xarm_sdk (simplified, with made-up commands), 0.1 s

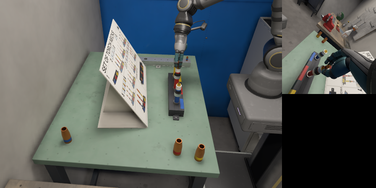R 421 1 170, 0 -1 -100, 25 97 -1, 16, tips 13 25 104, 20 54 105, 6 54 105. Base. Camera 506 747 627, 7 -76 -64, -100 -9 0
arm.set_servo_cartesian([421.4, 1.0, 170.3, -179.6, 0.3, 165.5])
arm.set_gripper_position(168)
arm.move_thumb(12.6, 25.2, 104.2)
arm.move_index(20.0, 53.7, 105.3)
arm.move_middle(5.7, 53.8, 104.9)
base.move(0.0, 0.0, 0.0)

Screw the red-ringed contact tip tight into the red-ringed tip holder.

arm.set_servo_cartesian([422.1, -0.2, 170.1, -179.8, 0.2, 200.4])
arm.set_gripper_position(167)
arm.move_thumb(12.9, 24.5, 104.2)
arm.move_index(20.0, 53.6, 105.4)
arm.move_middle(5.7, 53.9, 104.8)
base.move(-0.1, 0.0, 0.0)
